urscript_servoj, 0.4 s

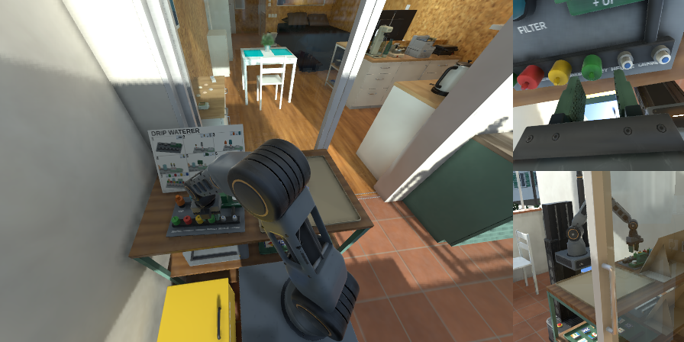R joints -43 26 111 0 43 46, 371 293 84, 0 0 -100, -5 -100 0, 40. Torso joints 486. Base. Head -7 47. Camera 19 157 693, 68 -8 -73, -12 -99 0
servoj([-0.7552, 0.4584, 1.9365, -0.0014, 0.7424, 0.8088])
rq_move(147)
set_torso([0.486])
set_base([0.000, 0.000, 0.0000])
set_head([-0.1234, 0.8195])

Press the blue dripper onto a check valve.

servoj([-0.5515, 0.2952, 2.0439, -0.0082, 0.8012, 0.6366])
set_base([0.000, 0.000, -0.0002])
